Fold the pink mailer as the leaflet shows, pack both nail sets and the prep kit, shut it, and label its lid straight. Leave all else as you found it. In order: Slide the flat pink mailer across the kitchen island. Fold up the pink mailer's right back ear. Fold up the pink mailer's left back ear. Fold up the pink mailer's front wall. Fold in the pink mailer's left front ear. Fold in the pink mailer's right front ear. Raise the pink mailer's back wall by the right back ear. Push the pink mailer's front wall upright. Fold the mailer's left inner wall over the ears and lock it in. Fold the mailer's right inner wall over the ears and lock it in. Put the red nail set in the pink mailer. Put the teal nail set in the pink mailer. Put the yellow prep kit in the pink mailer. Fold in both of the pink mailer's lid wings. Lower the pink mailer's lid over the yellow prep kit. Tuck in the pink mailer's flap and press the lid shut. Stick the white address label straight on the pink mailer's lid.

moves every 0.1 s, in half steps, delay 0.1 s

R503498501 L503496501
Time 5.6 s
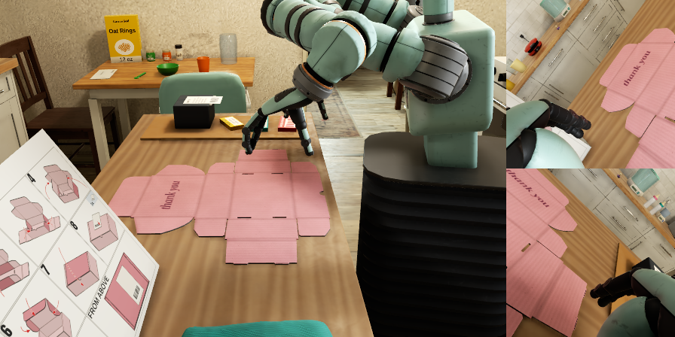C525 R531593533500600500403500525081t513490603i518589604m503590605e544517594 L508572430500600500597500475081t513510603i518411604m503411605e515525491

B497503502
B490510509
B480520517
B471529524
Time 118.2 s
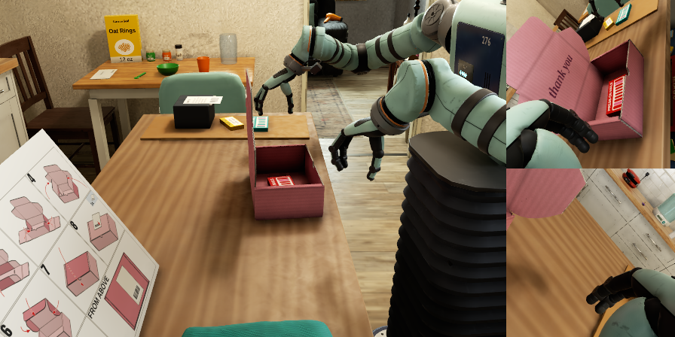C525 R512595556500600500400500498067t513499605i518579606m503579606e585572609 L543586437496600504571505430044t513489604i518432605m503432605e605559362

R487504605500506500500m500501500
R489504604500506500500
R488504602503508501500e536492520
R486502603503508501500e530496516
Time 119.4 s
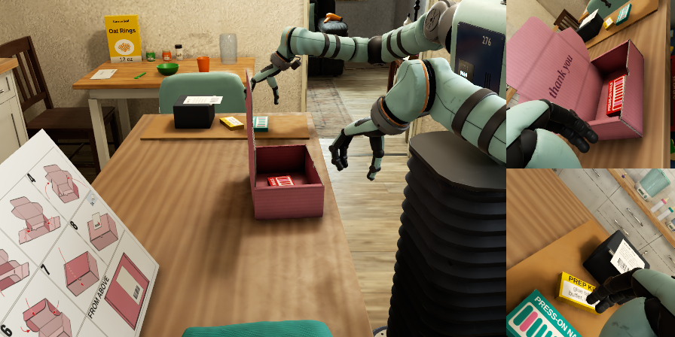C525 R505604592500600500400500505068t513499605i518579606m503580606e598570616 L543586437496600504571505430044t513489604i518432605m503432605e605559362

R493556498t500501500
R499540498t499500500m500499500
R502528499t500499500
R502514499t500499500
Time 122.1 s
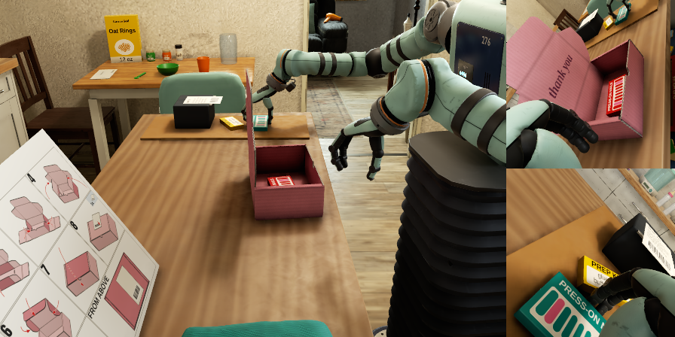C525 R503615592500600500400500506051t513509605i518572606m503573605e597577613 L543586437496600504571505430044t513489604i518432605m503432605e605559362

R533438498
R544434492
R545434477500496500500e519468521
R541440456500492500500
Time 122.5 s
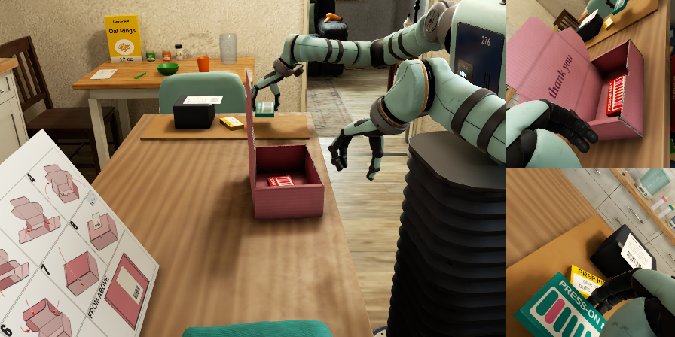C525 R509604591500600500400500506051t513509604i518572606m503573605e601571617 L543586437496600504571505430044t513489604i518432605m503432605e605559362

R530460428500490500500
R523476407499488498500
R520482397499484498500
R519482395498484501500e457512478
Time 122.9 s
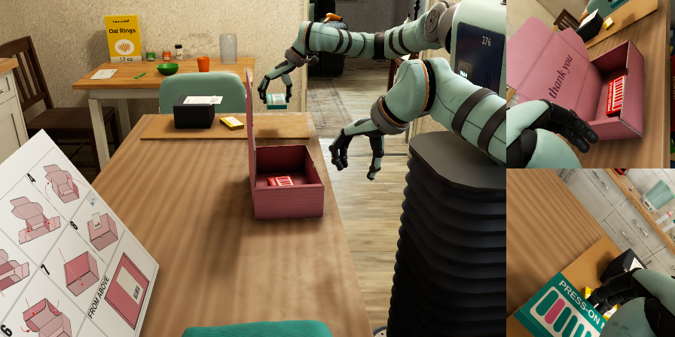C525 R516595577500600501400500499051t513509604i518572606m503573605e599567618 L543586437496600504571505430044t513489604i518432605m503432605e604559362

R520482397498484501500e451516471
R522482397498484501500e444512468
R522482397499484498500e438510463
R518482398499486498500
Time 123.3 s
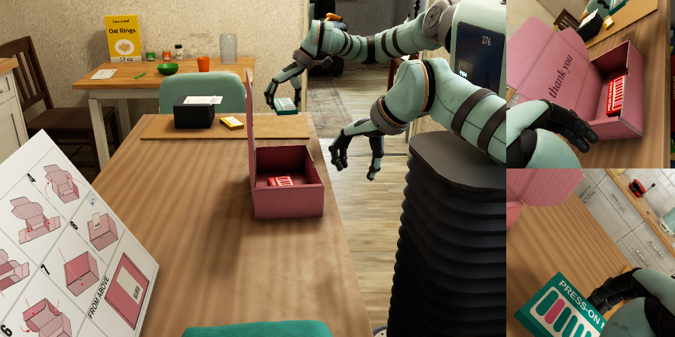C525 R520592554500600501401500487051t513509604i518572606m503573605e589569613 L543586437496600504571505430044t513489604i518432605m503432605e605559362

R516484398498486501500
R514488399498488501500
R509490396e431512429
R501494397e430512417
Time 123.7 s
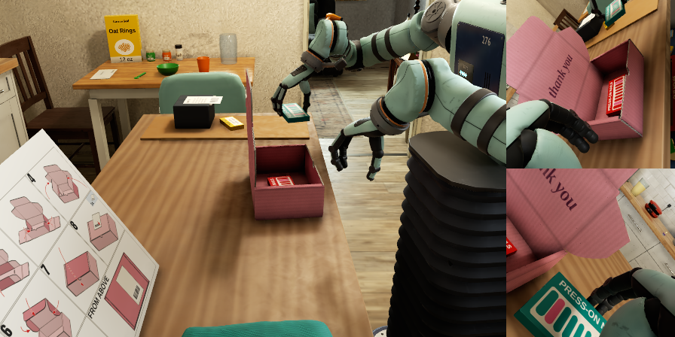C525 R524590532500600501403500477051t513509604i518572606m503573605e574570602 L543586437496600504571505430044t513489604i518432605m503432605e605559362

R495500397500502500500e434508412
R490504396500506500500e443506407
R489504399498506501500e453506404
R493508399498504501500
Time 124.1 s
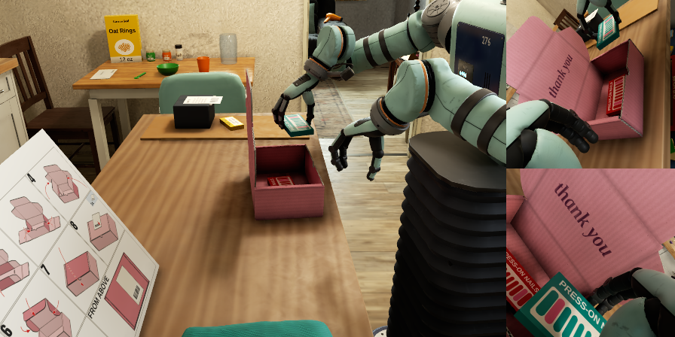C525 R522590506500600501402500480051t513509604i518572606m503573605e558572576 L543586437496600504571505430044t513489604i518432605m503432605e605559362

R496516401
R498518408
R501512445
R501502485
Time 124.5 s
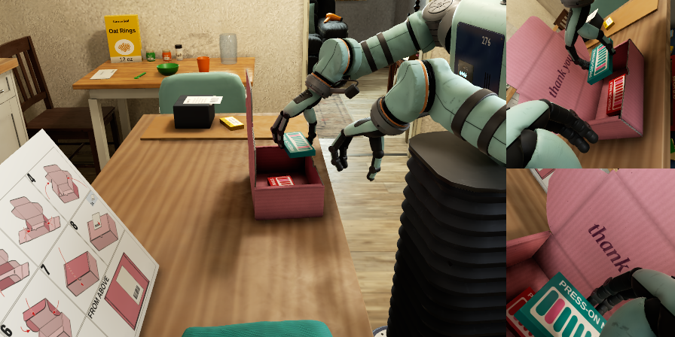C525 R521594485500600501402501481051t513509604i518572606m503573605e553573559 L543586437496600504571505430044t513489604i518432605m503432605e605559362

hold
R502498506
R503498503498500501500
R503498501
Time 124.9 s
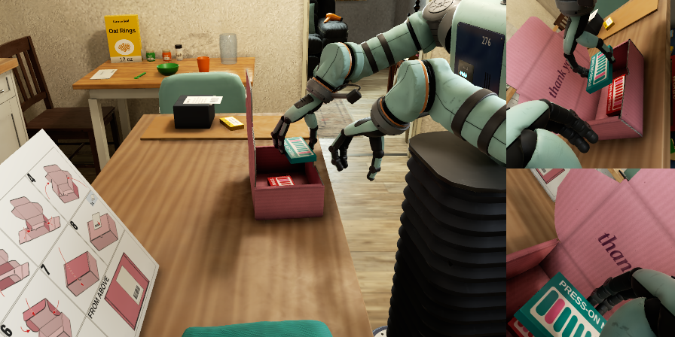C525 R521594484500600501402500481051t513509604i518572606m503573605e553573559 L543586437496600504571505430044t513489604i518432605m503432605e605559362

R488514502500504500500
R463544503500512500500
R459564504500512500500
R480572504
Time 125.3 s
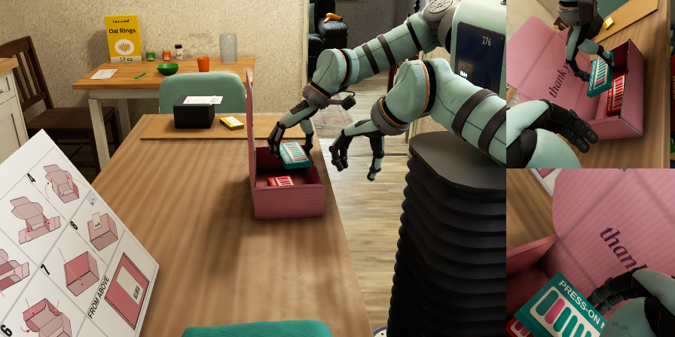C525 R518599484500600500401500485051t513509604i518572606m503573605e554575559 L543586437496600504571505430044t513489604i518432605m503432605e605559362

R497564503499502503500t501514499
R503546503
R503528503
R503516501
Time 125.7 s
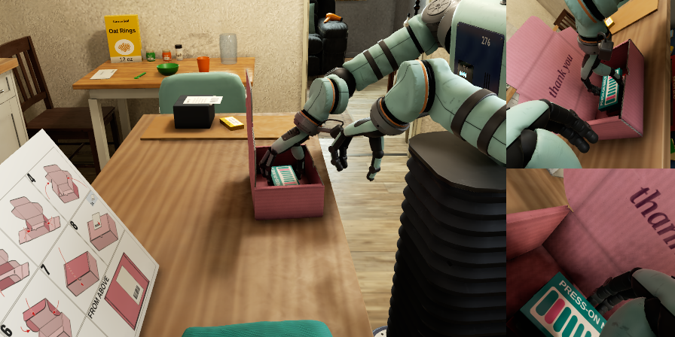C525 R515613484500600500401500488051t513509604i518572606m503573605e558581559 L543586437496600504571505430044t513489604i518432605m503432605e605559362

R501506502t501507500i500496500m500497500
Rt499500500i500500501m500500501
Rt500499500i500501500m500501500
Rt500499500i500502500m500502500
R503498501t500499500
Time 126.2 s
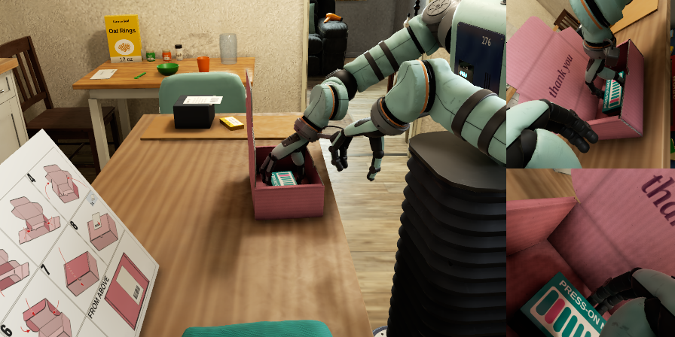C525 R515616484500600500401500488055t513507605i518574606m503574606e558582559 L543586437496600504571505430044t513489604i518432605m503432605e605559362

Rt500498500i500502500m500502500
Rt500496500i500503500m500503500
Rt500495500i500501500m500502500
Ri500501500
Rt500498500
Rt500497500i500503500m500503500
R503492503
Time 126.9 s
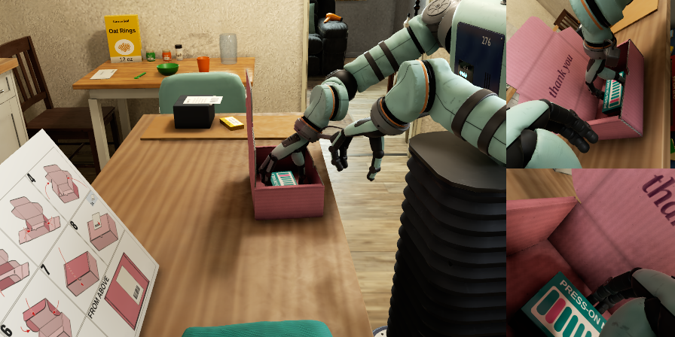C525 R515616484500600500401500488063t513501605i518577606m503577606e558582559 L543586437496600504571505430044t513489604i518432605m503432605e605559362

R503474503
R505450503
R510428505
R516414510e482468502
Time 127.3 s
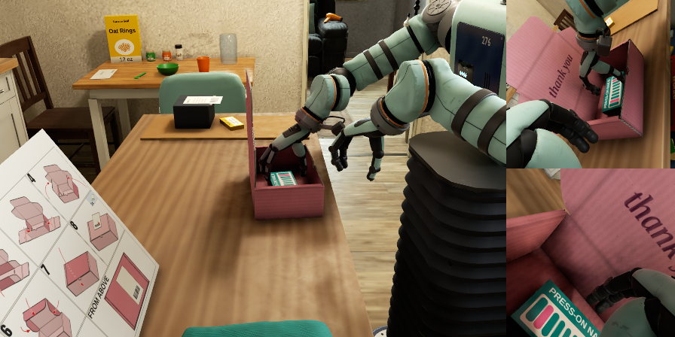C525 R516606485500600500401500488068t513499605i518579606m503580606e557579559 L543586437496600504571505430044t513489604i518432605m503432605e605559362

R519420532
R520442563
R513464586t500502500
R502480598501496497500t500506501i500498500m500498500
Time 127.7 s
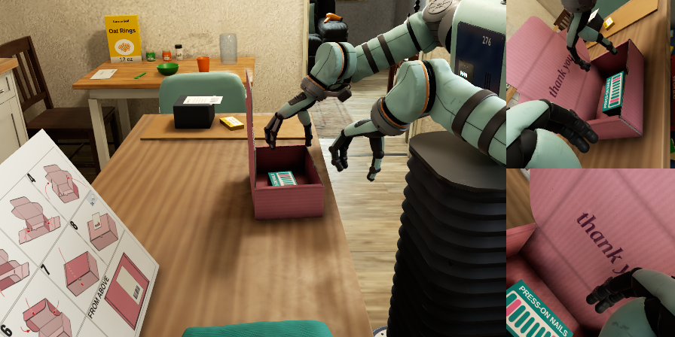C525 R519594494499600500401499487068t513499605i518579606m503580606e555575565 L543586437496600504571505430044t513489604i518432605m503432605e605559362

R488492602501494497500t500501500i500501500m500500499
R478500602500492500500t500504500i500498500m500498500
R471502600500492500500t500498499i500500499m500499500
R469502600502492499500t500502500i500498500m500498500
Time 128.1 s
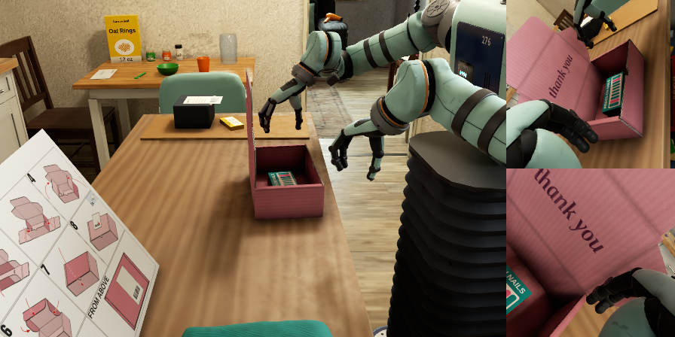C525 R515593516500600500402500482063t513503605i518578606m503578605e562574584 L543586437496600504571505430044t513489604i518432605m503432605e605559362

R467504601502492499500t500498500m500499500e547496561
R467504601500492500500e546498553
R469504600500490500500
R468504598501490502500
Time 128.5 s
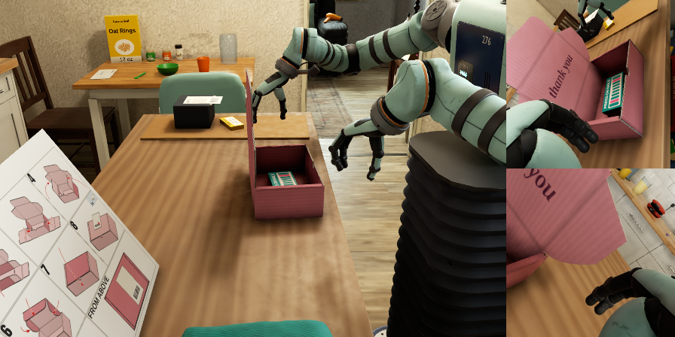C525 R507594538501600500403501476063t513501605i518577606m503577605e572572598 L543586437496600504571505430044t513489604i518432605m503432605e605559362

R468502598501492502500t500501500i500501500m500499500
R468502598500492500500t500506500i500498500m500498500
R468504598500492500500t500500499i500501500m500499500
R468504598503490501500t500504500i500497500m500498500
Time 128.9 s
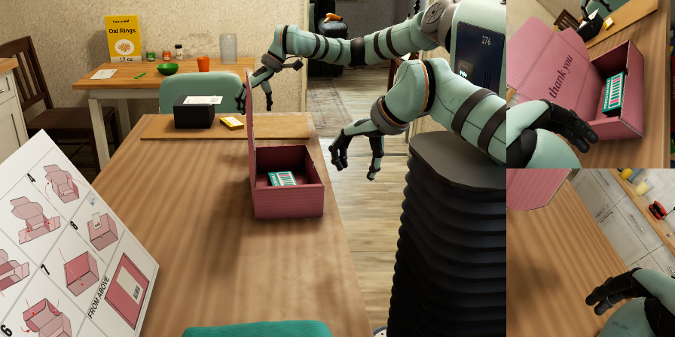C525 R499595559501600499405500469060t513504605i518577606m503576605e580569607 L543586437496600504571505430044t513489604i518432605m503432605e605559362

R468504598503490501500t500499500i500499500m500499500e506498506
R468502598501492502500m501500500e498500501
R468502598501492502500t499500500i500502500m500499500e491494497
R468502598503490501500t500499500i500500499m499500500e480490490
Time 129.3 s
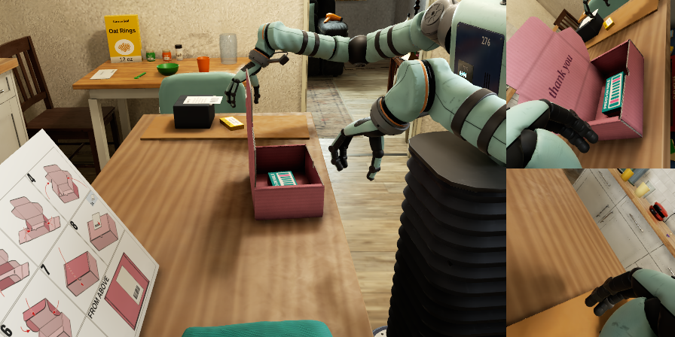C525 R490597584500600499408500462059t513504605i518576606m504575605e581567609 L543586437496600504571505430044t513489604i518432605m503432605e605559362

R477502574502492499500m499500500
R491500532i500499500
R499498504m501500500
hold
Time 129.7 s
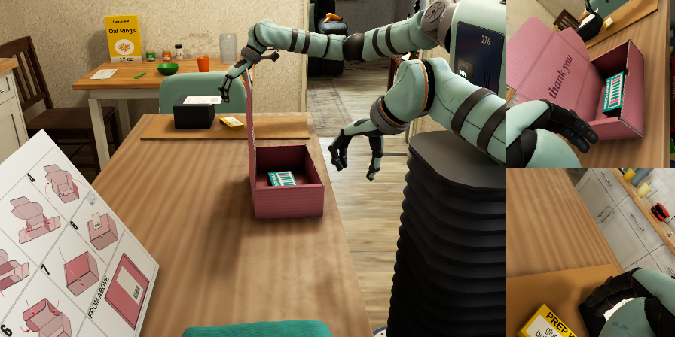C525 R487598594500600499409500458059t513503605i518576605m503575605e579566607 L543586437496600504571505430044t513489604i518432605m503432605e605559362

hold
R490538488
R479576479500498500500
R483574485
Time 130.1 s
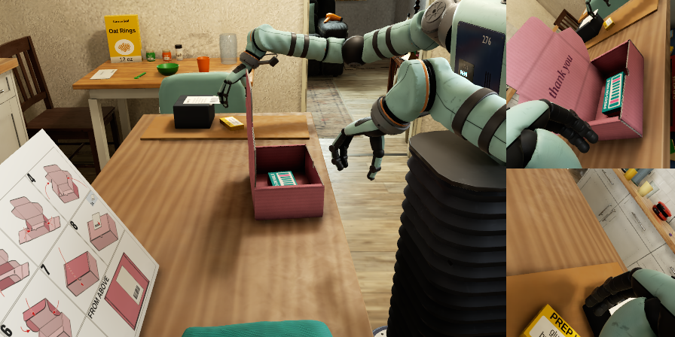C525 R485604592501600500409500458059t513503605i518575606m504575605e578568606 L543586437496600504571505430044t513489604i518432605m503432605e605559362

R491554492i500501500
R499538496501500502500t500504500i500498500m500498500
R504526499t500501500i500499500m499500500
R504514499t500504500i500498500m500499500
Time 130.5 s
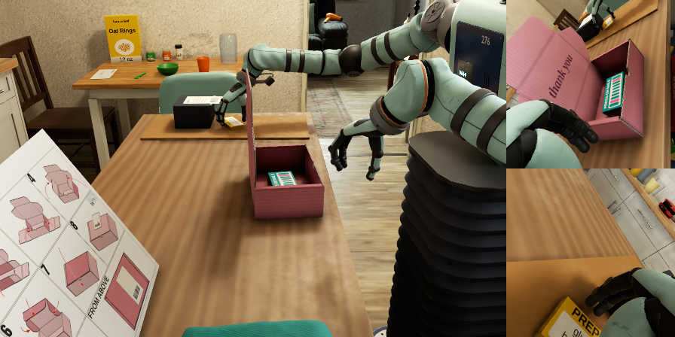C525 R483616591500600500409500458057t513505605i518574606m504574605e576574601 L543586437496600504571505430044t513489604i518432605m503432605e605559362

Rt500499500i500501500m500501500
hold
Rt500501500i500498500m500498500
Rt500503500i500499500m500499500
Rt500508500i500496500m500497500
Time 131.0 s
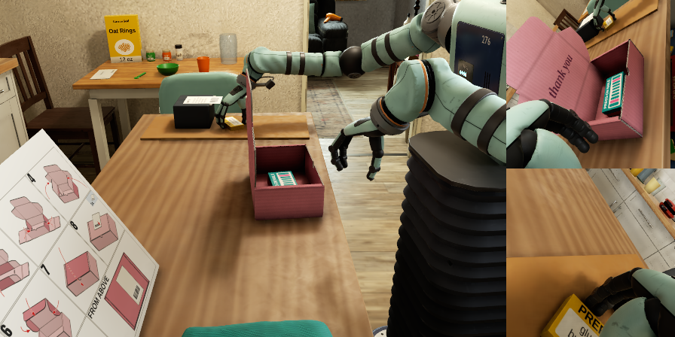C525 R483617590500600500409500458056t513506605i518574606m504574605e576574600 L543586437496600504571505430044t513489604i518432605m503432605e605559362

Rt500500499i500501500m500499500
Rt500504500i500497500m500497500
Rt500499500i500499500
Rt500503500i500499500m500499500
Rt500507500i500497500m500498500
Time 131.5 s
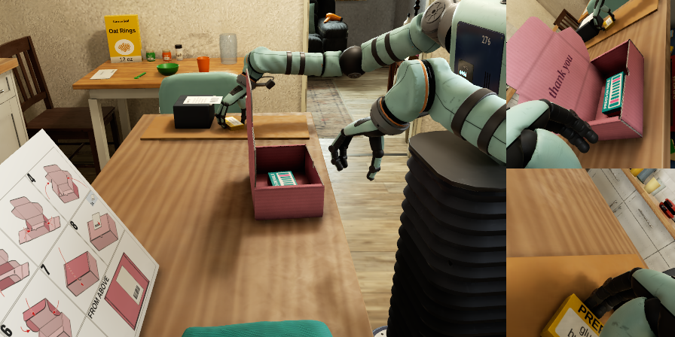C525 R483617591500600500409500458049t513510605i518571606m504571605e576574600 L543586437496600504571505430044t513489604i518432605m503432605e605559362

Rt500502500i500496500m500496500
hold
Rt500502500i500499500m500499500
Rt500509499i500496500m500499500
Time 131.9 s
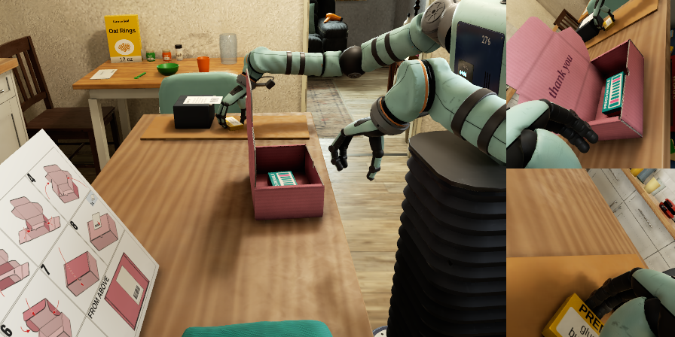C525 R483617591500600500409500458044t513512605i518568606m504568605e576574600 L543586437496600504571505430044t513489604i518432605m503432605e605559362

Rt501515498i500493499m500498499
Rt501513498m500497499
Rt501511498
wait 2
R503492501
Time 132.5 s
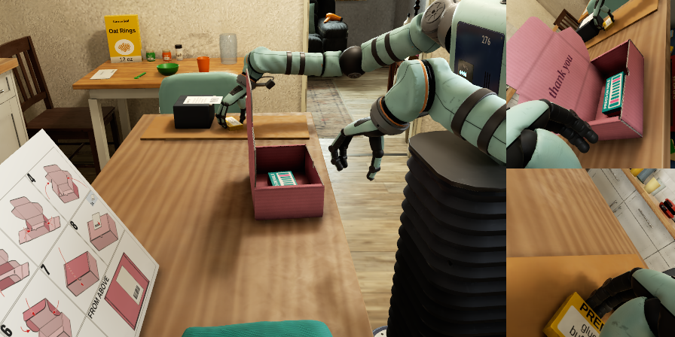C525 R483617591500600500409500458041t513515604i518568605m504569605e576574600 L543586437496600504571505430044t513489604i518432605m503432605e605559362

R504486501
R509470501
R514452504
R528440510
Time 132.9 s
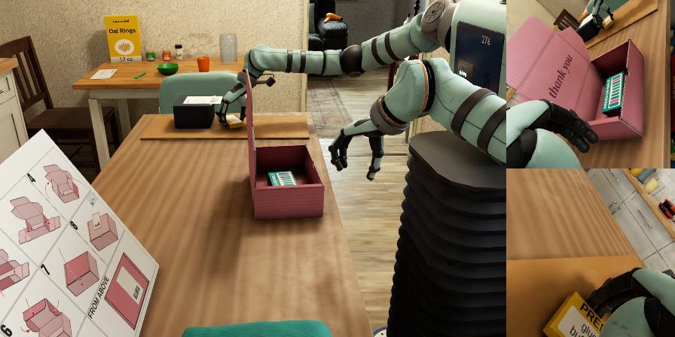C525 R484613591500600500409500458041t513515604i518568605m504569605e577572603 L543586437496600504571505430044t513489604i518432605m503432605e605559362

R540434515
R547434502
R548440480500502500500
R547456449500504500500
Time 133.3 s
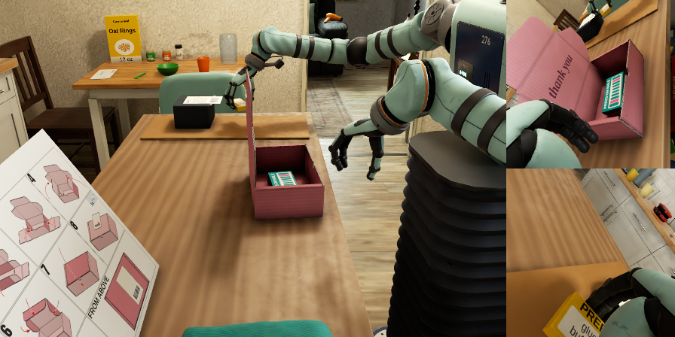C525 R491601593500600500409500458041t513515604i518568605m504569605e583568610 L543586437496600504571505430044t513489604i518432605m503432605e605559362

R546474420499506498500
R546482408499506498500
R547484403497506499500
R547484403498508501500e497504497
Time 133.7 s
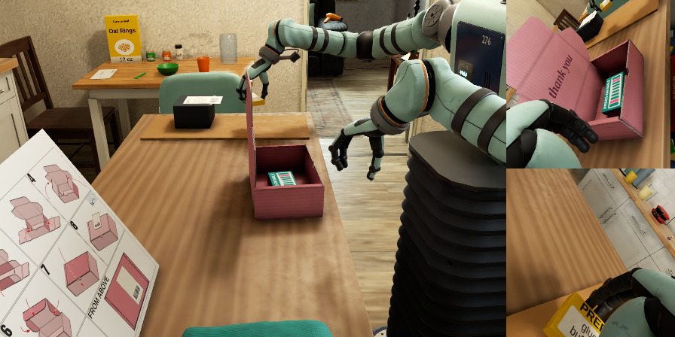C525 R501595578500600501408500462041t513515604i518568605m504569605e589565614 L543586437496600504571505430044t513489604i518432605m503432605e605559362

R548486405498508501500e486508490
R548486405497506499500e479506488
R546484406499506498500e469502482
R546484406500506500500e463504476
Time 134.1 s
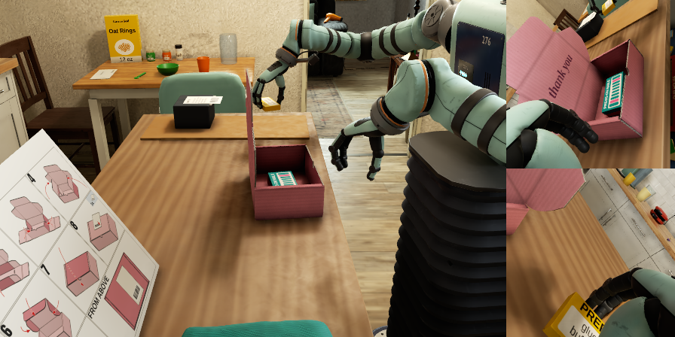C525 R513592555500600501405500468041t513515604i518568605m504569605e585566612 L543586437496600504571505430044t513489604i518432605m503432605e605559362

R546486406498506501500
R541488405497508499500
R535488405499508498500
R522492403499506498500
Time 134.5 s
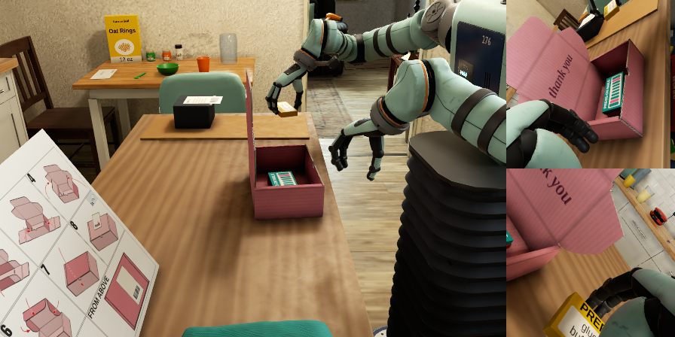C525 R521590536500600500404500472041t513515604i518568605m504569605e577567606 L543586437496600504571505430044t513489604i518432605m503432605e605559362

R508496401498506501500e431512421
R498498400498508501500e434514410
R491502398500506500500e440508404
R491506398500506500500e450506402
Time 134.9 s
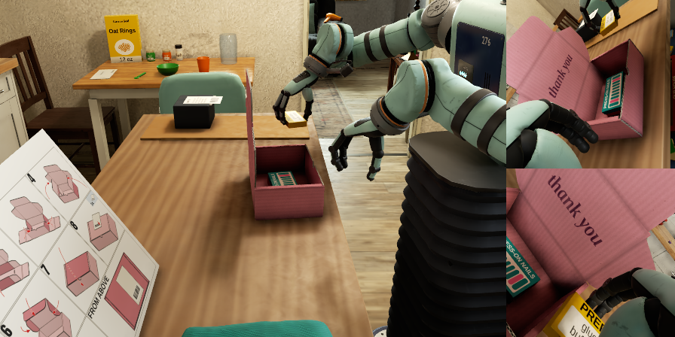C525 R523590512500600501402500478041t513515604i518568605m504569605e559568584 L543586437496600504571505430044t513489604i518432605m503432605e605559362

R493510399e461508403
R496516401498502501500e472512406
R498518408
R501512445
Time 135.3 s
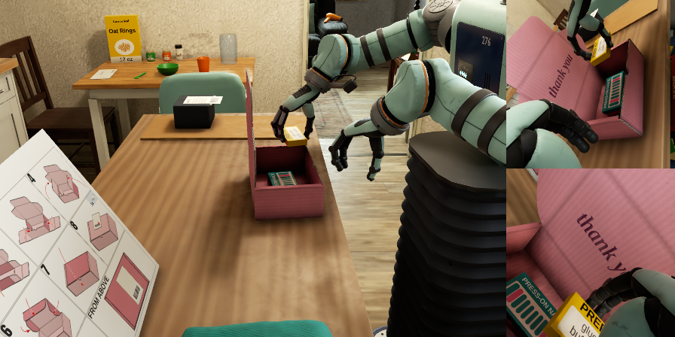C525 R521592492500600501402500481041t513515604i518568605m504569605e553569567 L543586437496600504571505430044t513489604i518432605m503432605e605559362

hold
hold
R502498506
hold
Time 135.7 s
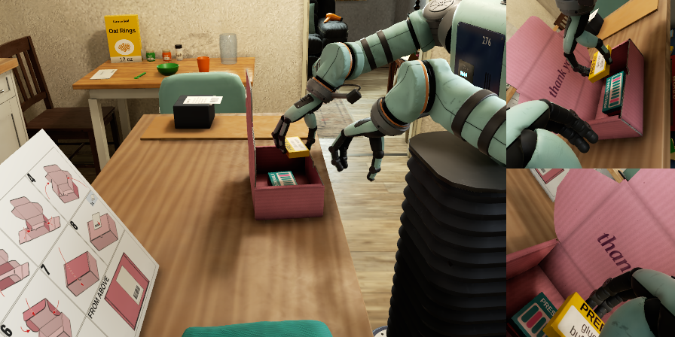C525 R521594485500600501402500481041t513515604i518568605m504569605e552570561 L543586437496600504571505430044t513489604i518432605m503432605e605559362

hold
hold
R501498504
hold
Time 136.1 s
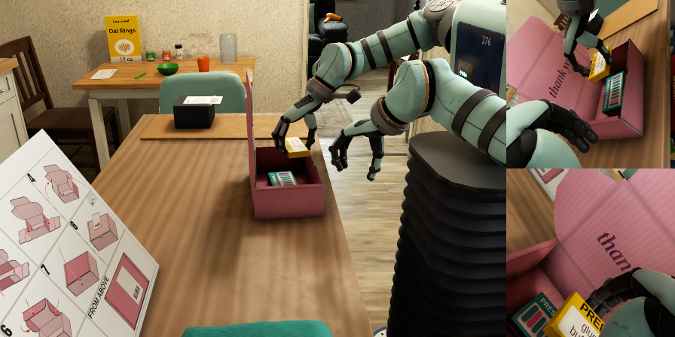C525 R521594484500600500402500481041t513515604i518568605m504569605e552571561 L543586437496600504571505430044t513489604i518432605m503432605e605559362

hold
hold
hold
R477524488500508500500
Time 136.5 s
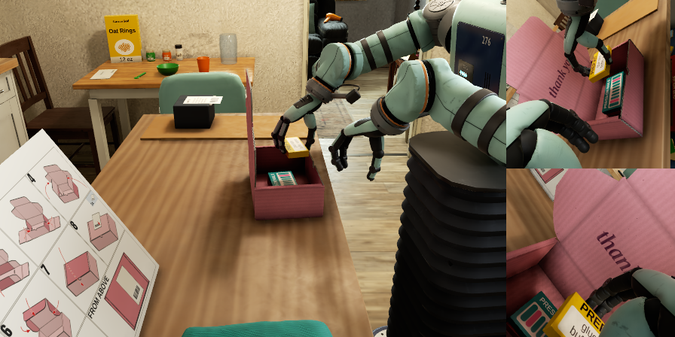C525 R521594485500600500402500481041t513515604i518568605m504569605e552571561 L543586437496600504571505430044t513489604i518432605m503432605e605559362

R457550478500514500500
R469562482500510500500
R490564495
R503548501
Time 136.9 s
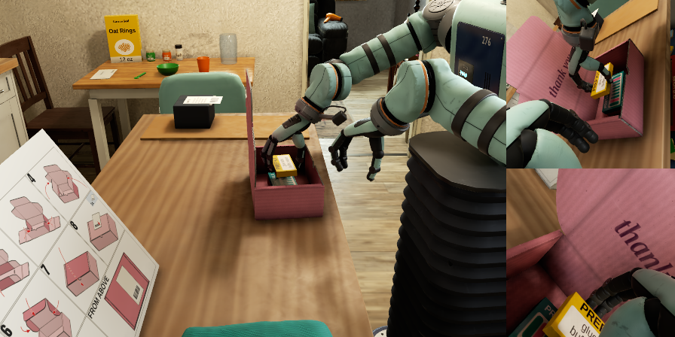C525 R515606481501600501401501488041t513515604i518568605m504569605e553574556 L543586437496600504571505430044t513489604i518432605m503432605e605559362

R505528503
R503514501
Rt500508499i500494500
R503500501t500503500i500498500m500499500
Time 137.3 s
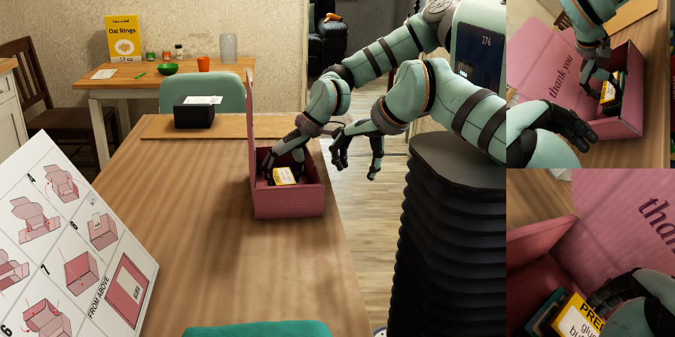C525 R515612481500600501401500488041t513515604i518568605m504569605e555578556 L543586437496600504571505430044t513489604i518432605m503432605e605559362

Rt500499500i500501500m500501500
Rt500499500i500501500m500502500
Rt500498500i500502500m500502500
hold
Rt500498500i500502500m500502500
R501496502t500495500i500503500m500502500
Rt500494500i500501500m500501500
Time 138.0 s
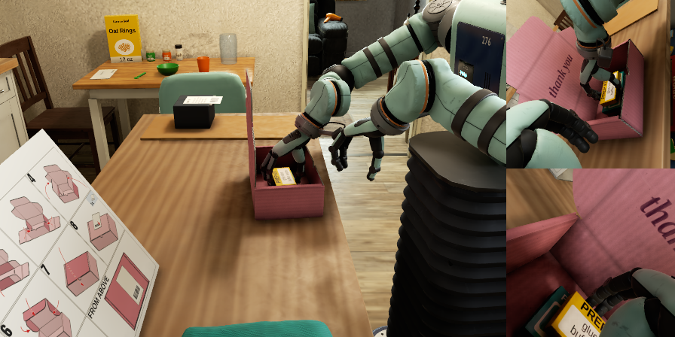C525 R515612481500600501401500488048t513511604i518572605m504572605e556578557 L543586437496600504571505430044t513489604i518432605m503432605e605559362

hold
R503496501t500496500i500501500m500501500
R503488501t500497500m500502500
R505474503
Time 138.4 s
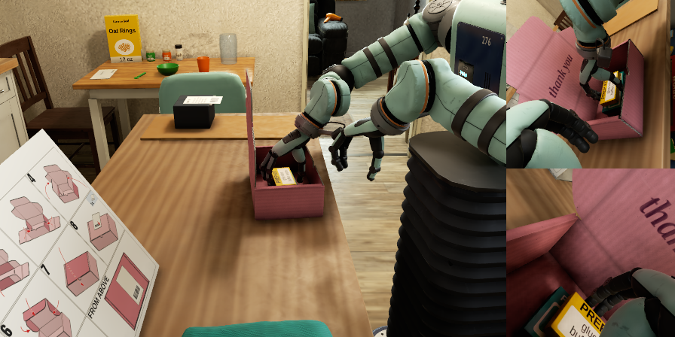C525 R515612481500600501401500488054t513506604i518573605m504573605e555578556 L543586437496600504571505430044t513489604i518432605m503432605e605559362

R508452504
R511434509
R519432527498494501500
R528438548498484501500
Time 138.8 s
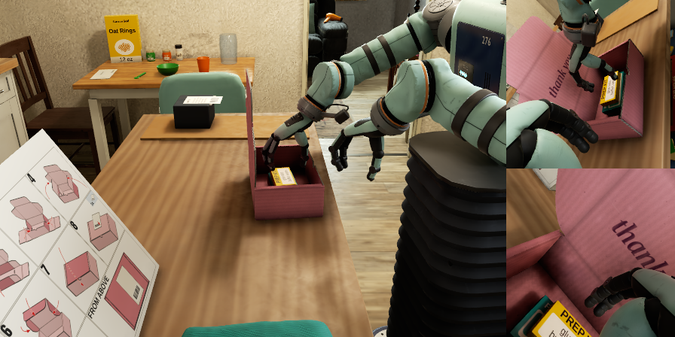C525 R517601482500600500401500487056t513505604i518574605m504574605e554575557 L543586437496600504571505430044t513489604i518432605m503432605e605559362

R536456568501476502500
R540472586501468502500
R542480592498464501500
R540482592498464501500
